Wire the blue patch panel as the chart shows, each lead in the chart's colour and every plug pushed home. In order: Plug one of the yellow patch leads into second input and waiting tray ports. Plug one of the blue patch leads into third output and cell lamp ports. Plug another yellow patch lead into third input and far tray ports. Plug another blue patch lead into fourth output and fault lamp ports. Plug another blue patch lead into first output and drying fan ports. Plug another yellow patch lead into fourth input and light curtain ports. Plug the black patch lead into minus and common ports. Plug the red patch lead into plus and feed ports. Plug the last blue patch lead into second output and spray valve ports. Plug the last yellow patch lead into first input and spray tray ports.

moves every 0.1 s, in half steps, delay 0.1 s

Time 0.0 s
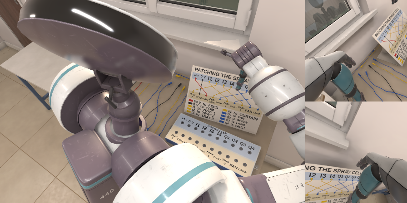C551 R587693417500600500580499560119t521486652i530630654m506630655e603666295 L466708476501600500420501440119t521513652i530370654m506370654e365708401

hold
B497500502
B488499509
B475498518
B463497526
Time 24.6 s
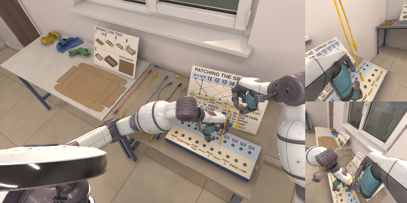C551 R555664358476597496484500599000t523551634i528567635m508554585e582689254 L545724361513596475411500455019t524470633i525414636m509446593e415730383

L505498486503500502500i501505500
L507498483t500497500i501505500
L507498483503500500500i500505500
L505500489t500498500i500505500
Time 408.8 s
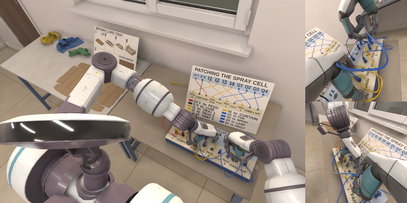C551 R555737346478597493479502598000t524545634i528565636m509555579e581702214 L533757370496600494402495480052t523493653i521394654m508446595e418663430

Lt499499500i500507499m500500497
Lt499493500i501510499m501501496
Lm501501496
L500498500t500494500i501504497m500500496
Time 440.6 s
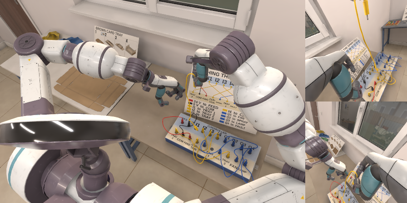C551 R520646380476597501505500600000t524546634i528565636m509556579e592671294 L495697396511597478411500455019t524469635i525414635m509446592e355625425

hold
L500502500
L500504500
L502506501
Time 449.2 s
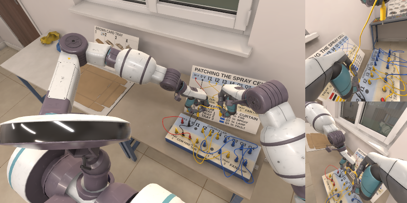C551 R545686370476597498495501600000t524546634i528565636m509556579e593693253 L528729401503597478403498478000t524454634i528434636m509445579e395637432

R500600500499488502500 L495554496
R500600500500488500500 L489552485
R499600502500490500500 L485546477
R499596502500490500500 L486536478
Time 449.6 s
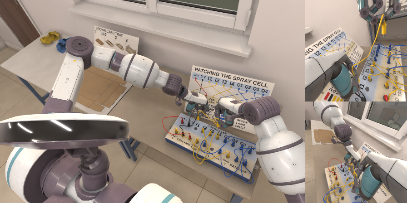C551 R545708370476597494485502599000t524546634i528565636m509556579e589699246 L528741401503598479402498480000t524454634i528434636m509445579e398642433

R498594499500492500500 L487530481
R500584500500496500500 L489522487
R500572500 L493514492
R500554500 L498508496
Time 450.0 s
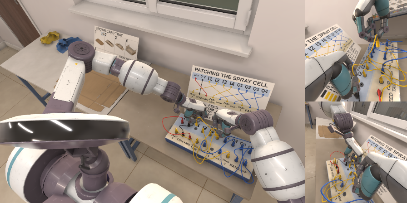C551 R545728370476597493480502598000t524546634i528565636m509556579e586706242 L525747397503598479402498479000t524454634i528434636m509445579e396648433

R500538500
R501520498
R501508498
hold
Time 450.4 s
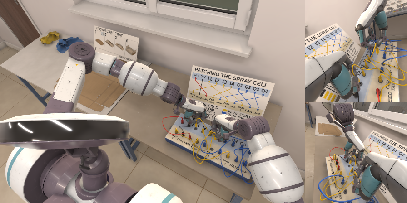C551 R545736370476597493480502598000t524546634i528565636m509556579e584709240 L525748397503598479402499479000t524454634i528434636m509445579e396649433

hold
hold
hold
L498506499e504494501
L497512498e502498501
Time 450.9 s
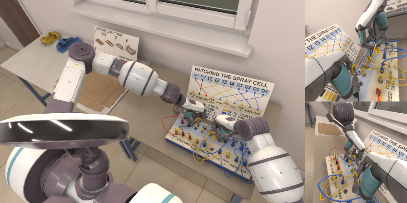C551 R545736370476597493480502598000t524546634i528565636m509556579e584709240 L525748397503598479402499479000t524454634i528434636m509445579e396649433

L498512499e503508500
L500506503
L499512502
L500518500499500502500
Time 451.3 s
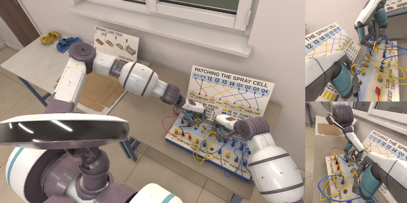C551 R545736370476597493480502598000t524546634i528565636m509556579e584709240 L525751397503598479402498479000t524454634i528434636m509445579e397649433

L504514501498500506500
R500500500 L504514501497500508500
L503512502498500506500
L500512500
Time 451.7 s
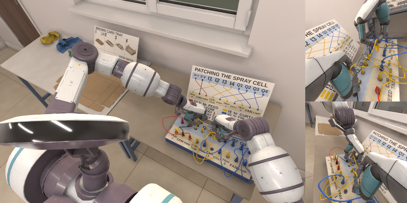C551 R545736370476597493480502598000t524546634i528565636m509556579e584709240 L525753397499597477402495479000t524454634i528434636m509445579e400649433

hold
hold
hold
hold
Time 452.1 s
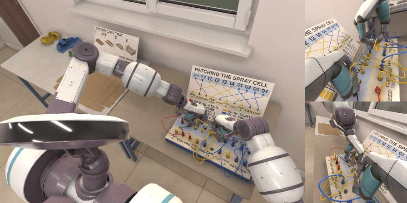C551 R545736370476597493480502598000t524546634i528565636m509556579e584709240 L525753397499597477402494480000t524454634i528434636m509445579e401649433

L498510499509502504500
L500516497518502506500
L501520496524502505500
L501526496521500505500
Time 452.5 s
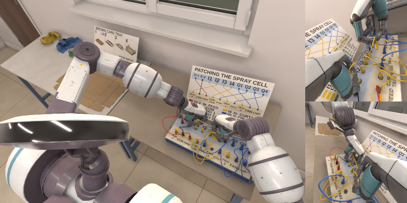C551 R545736370476597493480502598000t524546634i528565636m509556579e584709240 L525754397497599486402494480000t524455633i528434636m509445579e402649433

L500532497512500504500e518516499
L497536500e510518500
L498530503e502514501
L496522505
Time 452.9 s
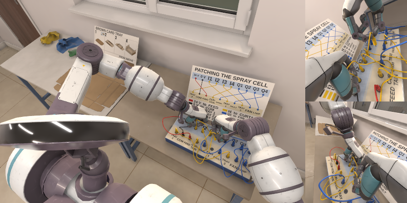C551 R545736370476597493480502598000t524546634i528565636m509556579e584709240 L525757397495600493402494480000t523456633i528434635m509445579e405651433

L498514503
L497508500
L497506500
hold
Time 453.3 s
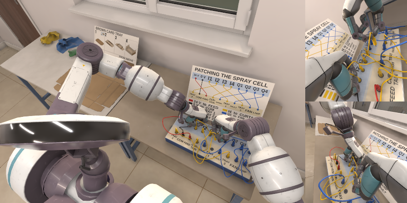C551 R545737370476597493480502598000t524546634i528565636m509556579e584709240 L525756397495600493402494480000t523455633i528434635m509445579e405650433

hold
hold
hold
Lt501496501i500503501m500499500
Lt502510511i497488511m500500505
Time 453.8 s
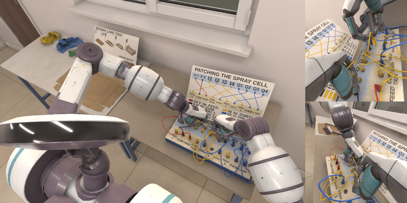C551 R545736370476597493480502598000t524546634i528565636m509556579e584709240 L525756397495600493402494480000t523455633i528434636m509445579e405650433

L499508502t495525518i495471517m499501511
Lt498529516i494464516m499499509
L500512500500500500500t501523509i497473508m500499508
Lt502512503i499487502m500500507
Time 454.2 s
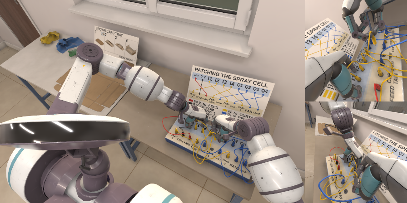C551 R545737370476597493480502598000t524546634i528565636m509556579e584709240 L525757397495600493402493480041t522484652i522400654m508444590e405651433

Lt500506501
Li499496501m500501503
L500498500i500499500m500501500
Lm500500498
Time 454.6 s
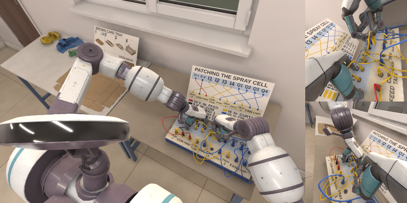C551 R545736370476597493480502598000t524546634i528565636m509556579e584709240 L525757397495600494402494480049t522490654i521394655m508446595e405651433

L502496501
L500496500
R496496495 L499490502
R493492490 L499486504
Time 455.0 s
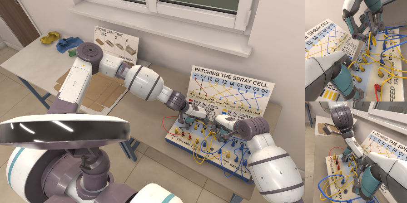C551 R545736370476597493480502598000t524546634i528565636m509556579e584709240 L525756397495600494402494480049t521490653i522394655m508446593e405650433

R490492483 L499478509
R487498481 L496468512e494470498
R489512482 L492460511e483464500
R492526487 L486458502498500499500e481470499
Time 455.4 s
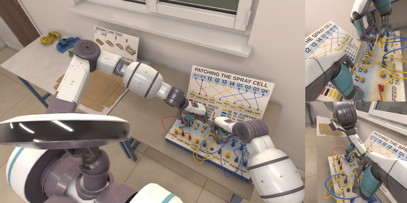C551 R543735366476597493480502598000t524546634i528565636m509556579e585708237 L524750399495600494402494480049t521490653i522394655m508446593e403646433

R496538492 L477466484497500498500e473482500
R498540499 L473466463496500495500e467490501
R498538499 L465474442495500494500e467504501
R498532499 L461480427494500495500e466514502
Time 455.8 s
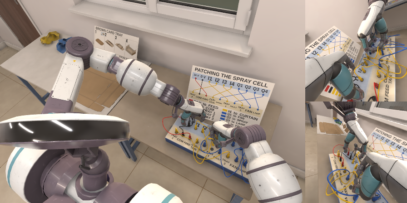C551 R542744365476597493480502598000t524546634i528565636m509556579e583709234 L519743394498600492402496480049t521490653i522394655m508446593e397642433

R502518501 L464478427494500495500e469516502
R500514500 L468484432495500494500e474516501
R500508500 L476488445496500495500i500501500
L483492463497500498500
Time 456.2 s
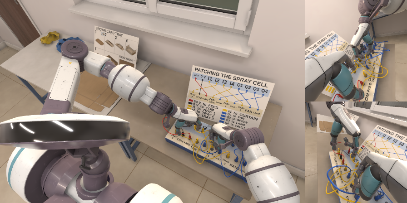C551 R542747365476597493480502598000t524546634i528565636m509556579e582711233 L512739379502599488402500480049t522490654i521394654m508446593e390645433

L488498479
L496498492
hold
hold
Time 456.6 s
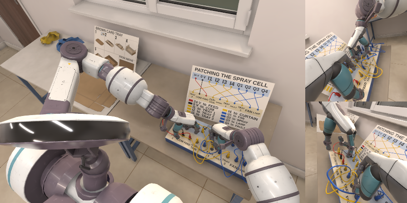C551 R542748365476597493480502598000t524546634i528565636m509556579e582711233 L510738375503599487402500480049t521490653i521395654m508446593e389647434

hold
hold
R499506502
R498512503
R499514502
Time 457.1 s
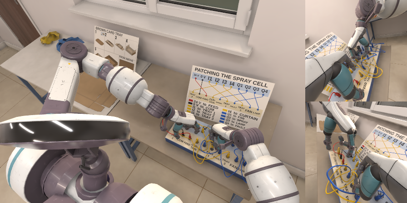C551 R542749365476597493480502598000t524546634i528565636m509556579e582712233 L510738375503599487402500480049t521490653i521395654m508446593e389646433

R500512500
R500514500
R500514500502498501500
R500514500503500502500
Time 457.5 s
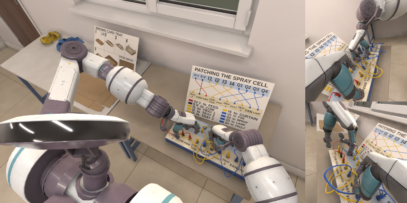C551 R542751365476597493480502598000t524546634i528565636m509556579e581712233 L510738375503599487402500480049t521490653i521395654m508446593e389646433

R501514498503500502500
R502512497503500502500
R501510498
hold
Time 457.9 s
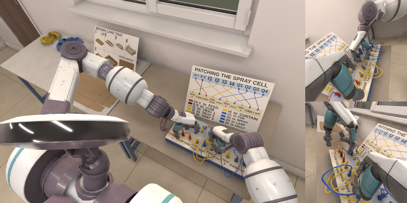C551 R542753365474597496479499598000t524546634i528565636m509556579e581713231 L510738375503599487402500480049t521490653i521395654m508446593e389646433

hold
hold
R498510499502500487500
R497514498505500476500
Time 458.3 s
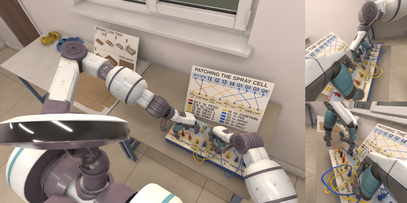C551 R542753365475597496479499598000t524546634i528565636m509556579e581713231 L510738375503599487402500480049t521490653i521395654m508446593e389646433

R495518496506500472500
R495524496503500475500
R497532498502500484500
R498534499
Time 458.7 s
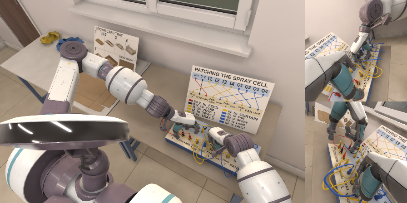C551 R542755365493600499479499598000t523545633i528566635m509556579e580713231 L510738375503599487402500480049t521490653i521395654m508446593e389646433

R501532498 L502502501
R503528500
R501516498
R498508499
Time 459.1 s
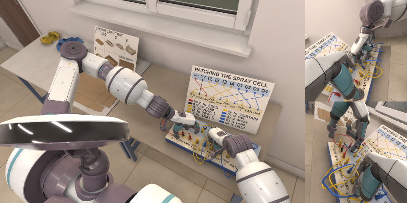C551 R542756365494600500479499598000t523545633i528566635m509556579e580714231 L510738374503599487402500480049t521490653i521395654m508446593e389647433

R498506499
hold
hold
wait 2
Rt501504501i500497501m500500501 L502488501
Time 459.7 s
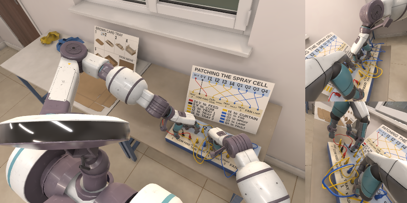C551 R542756365495600499479499598000t523545633i528566636m509556579e580714231 L510738375503599487402500480049t521490653i521395654m508446593e389647433

R498506499t501493510i497511512m500499506 L502474501
R498506499t499475518i494529517m500499511 L502452504e495458496
R498508499t494470516i494537516m500501509 L504434508e492444494
R502502501t501469509m500500507 L503420512500498500500e483438493
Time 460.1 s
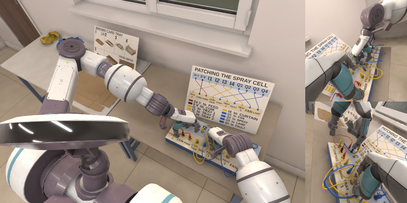C551 R542756365495600499479500598009t523537644i525578648m509554585e580714231 L510732375503599487402500480049t521490653i521395654m508446593e388642433

R503492500t502477503i499516502m500500504e502496501 L495416516500496500500e475438490
R501488498t502483501i499511501m500499503e507496500 L483432527499492502500e461452489
R504480501 L472452539499486502500e447470491
R510472503t499497500i500504500 L463476547500484500500e439490492
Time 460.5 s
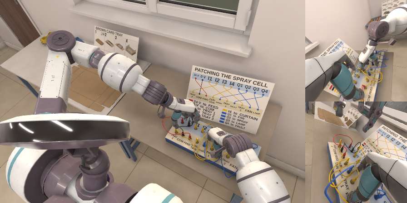C551 R542755365495600499479499598058t523502653i521608655m509554593e581712231 L508715380503599487403500475049t522490653i521395654m508446593e379629431

R516462505t499501500i500499500 L462492549500484500500e440502494
R523450502t499508500i501493500m500500497 L469502539500486500500e458506494
R528438498t500509500i501492500m500499496 L480504525500490500500
R528426493m500500496 L490502510
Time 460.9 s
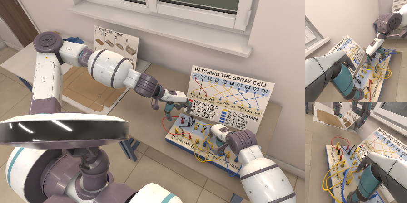C551 R546747365495600500479499598056t522504654i521607655m509554592e583709231 L502713389505599487406500465049t521490653i521395654m508446593e370630430

R528414488t499507500i500494500m500500496 L498500503
R526412482t499500500i499503500m500501504
R528414476499502502500t499500500i499505500
R535424469499506504500
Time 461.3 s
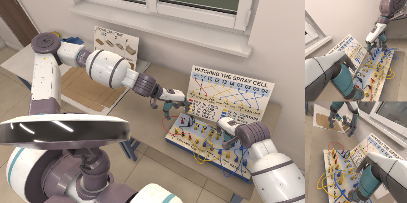C551 R552727362495600500479499598046t521511654i521602655m509554590e588698229 L500713390505599487407500463049t521490653i521395654m508446593e369630429

R544440460499508504500m500500501
R555460451498512506500
R563474444497516508500
R560482448499516509500
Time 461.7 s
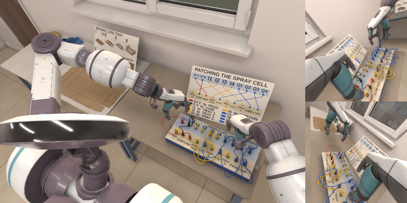C551 R562715353491600500487499599049t521511654i521605655m509554593e588683216 L500713390505599487407500463049t521490653i521395654m508446593e369630429

R553488454500514507500
R538492468498510506500
R524494480498506503500
R511498491
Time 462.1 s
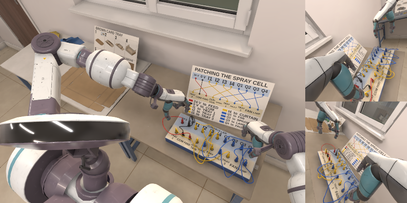C551 R572713344486599500496500600049t521511654i521605655m509554593e587669205 L500713390505599487407500463049t521490653i521395654m508446593e369630429

hold
hold
R500500500
hold
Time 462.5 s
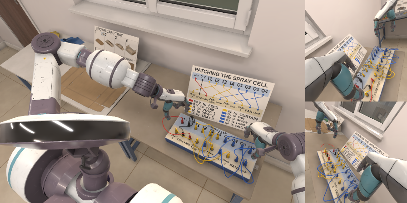C551 R573713343486599499497500600049t521511654i521605655m509554593e587668205 L500713390505599487407500463049t521490653i521395654m508446593e369630429

hold
hold
hold
hold
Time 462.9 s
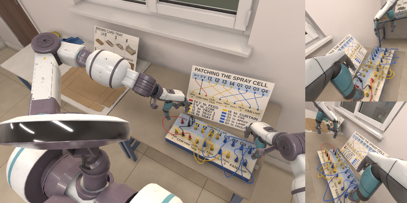C551 R573713343486599499497500600049t521511654i521605655m509554593e587668205 L500713390505599487407500463049t521490653i521395654m508446593e369630429

hold
hold
hold
hold
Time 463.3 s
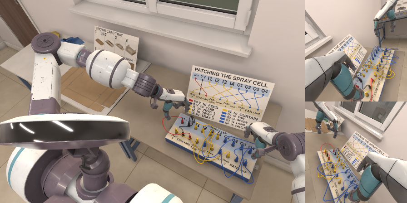C551 R573713343486599499497500600049t521511654i521605655m509554593e587668205 L500713390505599487407500463049t522490653i521395654m508446593e369630429

done
